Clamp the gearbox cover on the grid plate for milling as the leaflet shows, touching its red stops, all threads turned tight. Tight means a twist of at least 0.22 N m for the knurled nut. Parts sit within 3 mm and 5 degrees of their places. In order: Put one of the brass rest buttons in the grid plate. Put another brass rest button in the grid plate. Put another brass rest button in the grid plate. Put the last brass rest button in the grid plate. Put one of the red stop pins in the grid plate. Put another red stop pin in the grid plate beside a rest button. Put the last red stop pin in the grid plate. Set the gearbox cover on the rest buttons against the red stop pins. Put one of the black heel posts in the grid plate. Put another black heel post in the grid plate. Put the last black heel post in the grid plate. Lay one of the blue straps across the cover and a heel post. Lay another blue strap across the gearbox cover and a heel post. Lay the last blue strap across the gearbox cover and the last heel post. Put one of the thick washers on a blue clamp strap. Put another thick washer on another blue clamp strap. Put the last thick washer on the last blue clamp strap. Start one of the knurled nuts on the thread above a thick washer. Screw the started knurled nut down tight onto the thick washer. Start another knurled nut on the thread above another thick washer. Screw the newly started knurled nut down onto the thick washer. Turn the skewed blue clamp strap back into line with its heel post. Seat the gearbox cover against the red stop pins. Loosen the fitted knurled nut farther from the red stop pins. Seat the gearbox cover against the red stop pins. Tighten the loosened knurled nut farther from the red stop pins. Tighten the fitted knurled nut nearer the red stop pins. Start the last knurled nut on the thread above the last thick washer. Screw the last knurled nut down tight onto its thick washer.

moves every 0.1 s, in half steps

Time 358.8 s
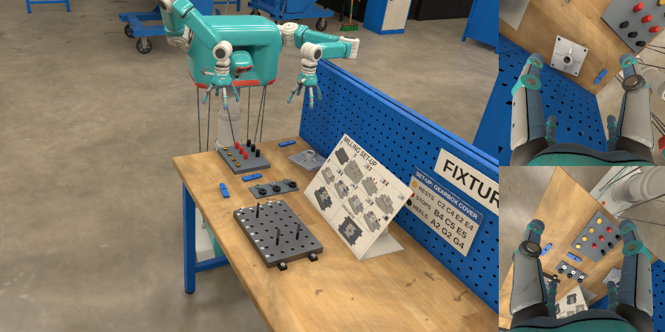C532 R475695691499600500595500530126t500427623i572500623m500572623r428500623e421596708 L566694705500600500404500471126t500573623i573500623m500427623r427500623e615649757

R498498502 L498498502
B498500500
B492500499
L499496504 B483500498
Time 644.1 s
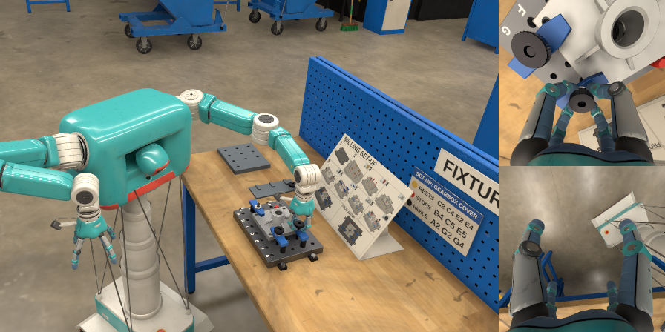C532 R396729493499600500548500588126t500427623i572500623m500572623r428500623e327655483 L552748554500600500449500586022t500519622i517500622m500484622r483500622e519688618

L497488503500508500500t500502499i502500499m500498499r498500499
L496490501498500500500t500503499i502500499m500498499r498500499
L496492501498464500500t500506500i506500499m500493499r495500500
L496494501500424500500t500507501i507500500m500492500r493500501
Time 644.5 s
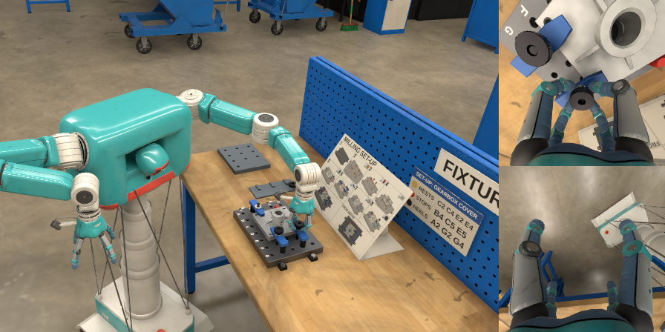C532 R395729493499600500548500588126t500427623i572500623m500572623r428500623e327655483 L552747554500600499442501582032t500524622i523500623m500478622r478500622e519688619

L498498502500404500500t500506501i507500500m500492500r493500501
L498500502500400500500t500501501i504500501m500496501r495500501
L498500502500398500500i501500501m500499501r498500501
L496498501500400500500
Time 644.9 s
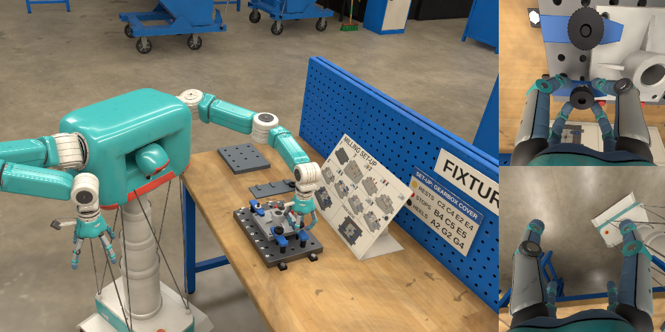C532 R395729493499600500548500588126t500427623i572500623m500572623r428500623e327655483 L552746554500600500405501531043t500528623i528500623m500472623r472500623e519688619

L498498500500400500500i499500500r501500500
L498498502500400500500m500501500
L498498502500400500500
L498496502498400500500
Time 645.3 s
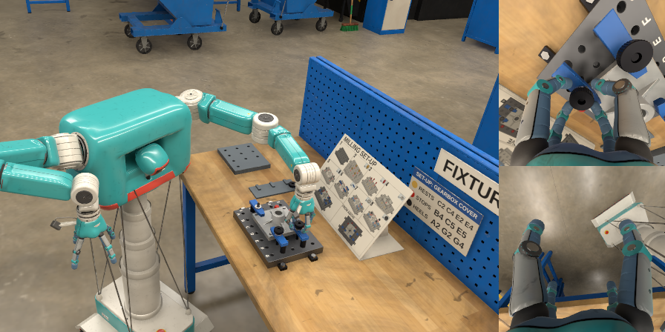C532 R395729493499600500548500588126t500427623i572500623m500572623r428500623e327655483 L552747554500600500413501450041t500527623i527500623m500472623r472500623e519688618

L498496500498400500500
L500496500500406500500
L498498500500440500500
hold
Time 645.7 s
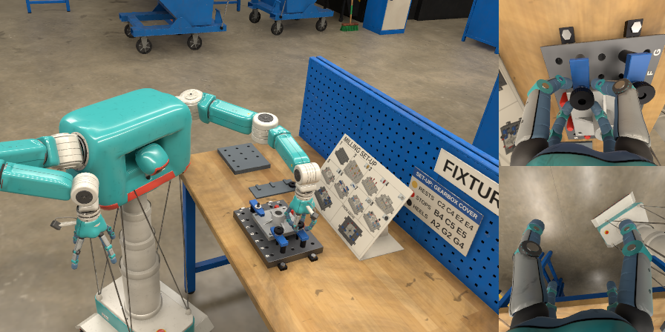C532 R395729493499600500548500588126t500427623i572500623m500572623r428500623e327655483 L551747554500600500459500409041t500527623i527500623m500473623r472500623e518687618

hold
L500496502500500500500
hold
hold
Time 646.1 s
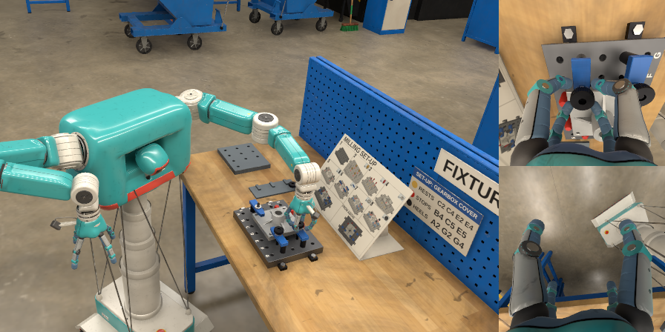C532 R395729493499600500548500588126t500427623i572500623m500572623r428500623e327655483 L552747554500600500460500408041t500527623i527500623m500473623r472500623e519687619

L498496500t500497500i496500500m500504500r504500500
Lt500496500i495500500m500505500r505500500
Lt500496500i495500500m500505500
Lt500496500i495500500m500505500r505500500
Lt500496500i495500500m500505500r505500500
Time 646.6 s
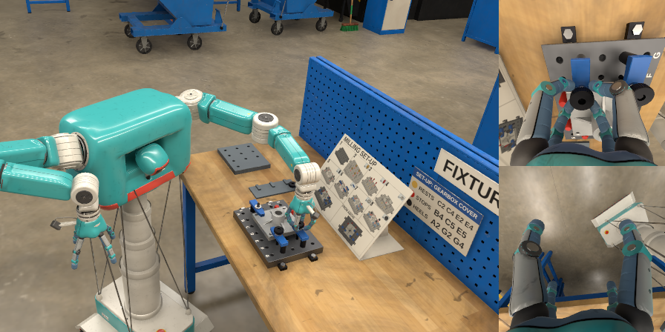C532 R395729493499600500548500588126t500427623i572500623m500572623r428500623e327655483 L552747554500600500460500408031t500522623i522500623m500478623r478500623e519687618

Lt500496500i495500500m500505500r505500500
Lt500496499i494500498m500506498r506500498
Lt500488494i481500490m500519490r518500490
Lt500480488i470500481m500529481r529500481
Lt500478487i468500479m500531479r531500479
L498490500500508500500i472500481m500528481r528500482
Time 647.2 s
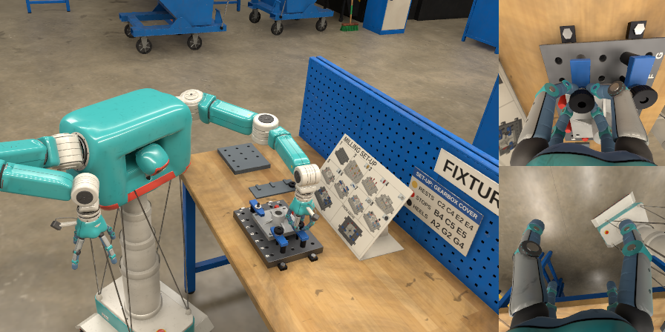C532 R396729493499600500548500588126t500427623i572500623m500572623r428500623e327655483 L552748554500600500460500408020t500517621i515500621m500484621r484500620e518688618

L498484502500546498500t500482490i475500484m500525484r525500484
L498484502500586498500
L498484500500606500500
L498484500500612500500
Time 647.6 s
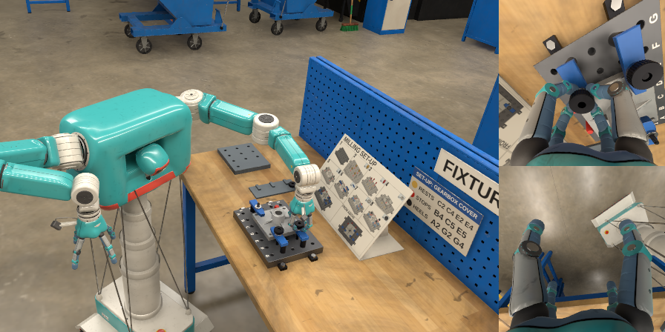C532 R396729493499600500548500588126t500427623i572500623m500572623r428500623e327655483 L552748554500600500419500441019t500517621i515500621m500485621r484500620e518688618

L498484500500612500500
L498484502500604498500
L498484500500566498500
L498484502500524500500
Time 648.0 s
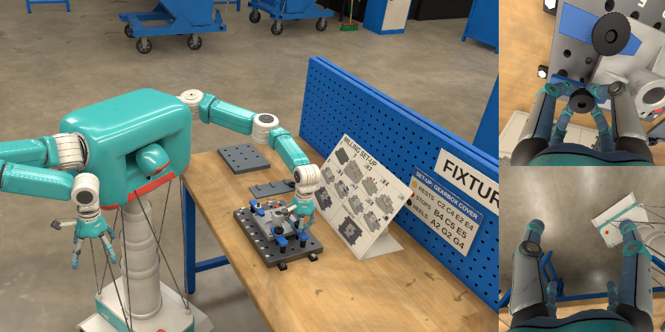C532 R396729493499600500548500588126t500427623i572500623m500572623r428500623e327655483 L552748554500600500400500506019t500517621i515500621m500485621r484500620e519688619

hold
Li474500483m500525483
L498484500500506498500
L498484500500534498500
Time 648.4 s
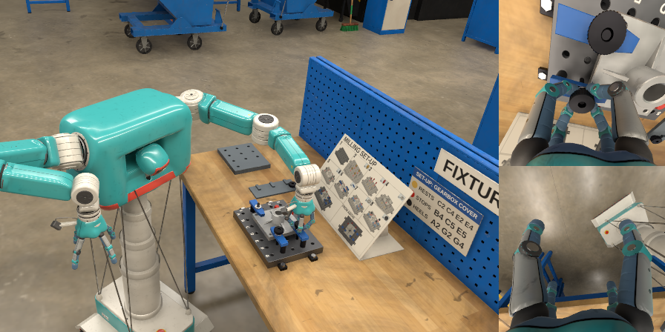C532 R396729493499600500548500588126t500427623i572500623m500572623r428500623e327655483 L552748554500600500400500509019t500518621i515500621m500485621r484500620e518688618

L498484502500564500500
L498484502500578500500
L498484502500582498500
L498486502498584498500
